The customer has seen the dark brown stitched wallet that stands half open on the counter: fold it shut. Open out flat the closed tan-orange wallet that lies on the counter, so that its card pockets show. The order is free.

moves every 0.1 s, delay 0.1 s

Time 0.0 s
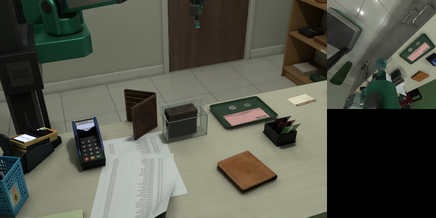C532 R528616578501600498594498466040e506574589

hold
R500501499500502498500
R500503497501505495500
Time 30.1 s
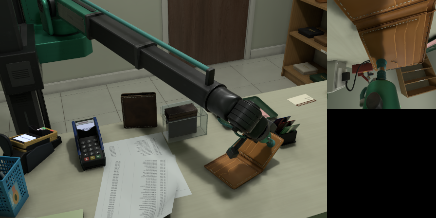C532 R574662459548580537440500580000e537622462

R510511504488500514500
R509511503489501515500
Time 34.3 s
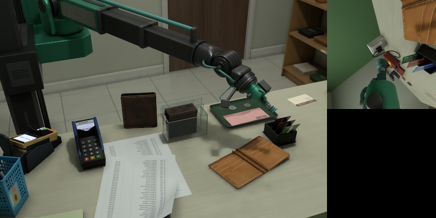C532 R575639466563550440482584551040e526614512

hold
hold
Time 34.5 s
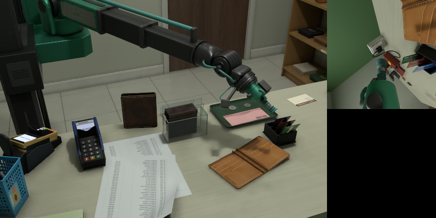C532 R575639466563550440482584551040e526614512

hold
hold
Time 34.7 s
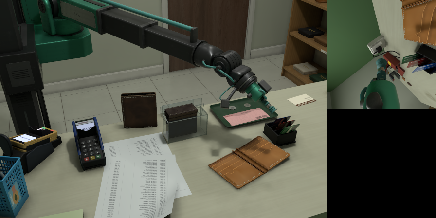C532 R575639466563550440482584551040e526614512

hold
hold
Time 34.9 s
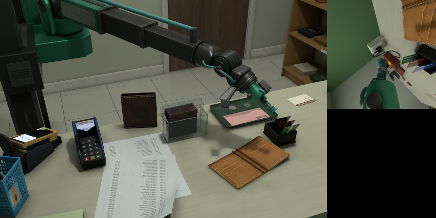C532 R575639466563550440482584551040e526614512

done
